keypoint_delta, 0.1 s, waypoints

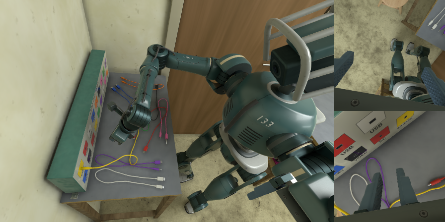R -119 593 340, -46 88 15, 32 1 95, 24. L 229 296 14, 0 100 0, -34 0 94, 110. Base. Camera 740, 12 76 63, 99 -15 0

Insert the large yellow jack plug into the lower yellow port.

R512520571513502560549501536 L500499501 B500500500
